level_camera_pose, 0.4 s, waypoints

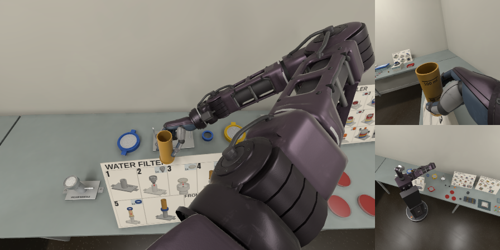R -63 456 255, -36 59 -72, -89 0 45, 34, tips 13 15 105, 20 61 105, 5 62 105, -9 35 47, -18 35 43. Base. Head -52 53. Camera 1643, 0 80 60, 100 0 0
R484614314464559428411500545034t500500500i500500500m500500500r500500500l500500500 B500500500 E500500

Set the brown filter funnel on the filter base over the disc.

R484614314464559428411500545020t500516496i499492498m500492498r500501500l501499501 B603570491
